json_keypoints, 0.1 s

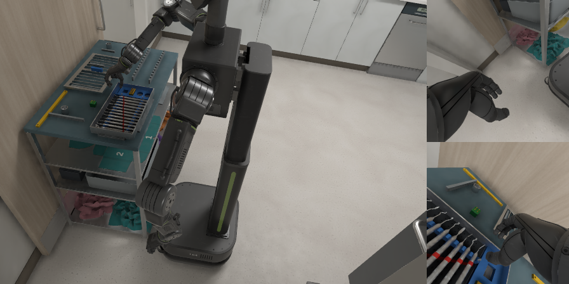R 505 -204 931, 0 1 -100, 100 3 0, 36, tips 12 15 104, 20 64 106, 5 63 105, -8 33 54, -18 33 48. L 141 380 596, -26 0 -97, -97 0 26, 30, tips 13 -18 105, 18 -61 105, 3 -60 105, -10 -61 102, -23 -62 92. Base. Camera -16 910 1807, 1 -70 -72, -98 -13 11
{"right": {"points": [505.5, -204.7, 1050.8, 477.3, -204.3, 930.9, 533.4, -202.7, 930.8], "thumb": [12.4, 14.8, 104.2], "index": [20.3, 63.7, 105.5], "middle": [5.1, 63.3, 105.1], "ring": [-8.0, 33.4, 53.7], "little": [-18.4, 33.4, 47.8]}, "left": {"points": [171.6, 380.2, 712.0, 116.6, 380.3, 602.4, 165.0, 380.4, 589.6], "thumb": [12.6, -17.9, 104.6], "index": [17.7, -60.8, 105.1], "middle": [3.4, -60.3, 105.3], "ring": [-10.4, -61.3, 102.3], "little": [-23.2, -62.4, 91.9]}, "base": [0.0, 0.0, 0.000]}

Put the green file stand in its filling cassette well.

{"right": {"points": [564.5, -146.6, 1051.0, 536.5, -149.7, 931.0, 592.5, -143.2, 931.0], "thumb": [12.7, 14.1, 104.2], "index": [20.3, 63.8, 105.5], "middle": [5.1, 63.0, 105.1], "ring": [-8.0, 33.4, 55.4], "little": [-17.3, 32.3, 50.4]}, "left": {"points": [171.5, 380.4, 711.8, 116.7, 380.3, 602.2, 164.9, 380.3, 589.5], "thumb": [12.6, -17.6, 104.1], "index": [17.6, -60.1, 105.2], "ring": [-10.4, -61.2, 102.3], "little": [-23.2, -62.3, 91.9]}, "base": [-0.1, 0.0, 0.000]}
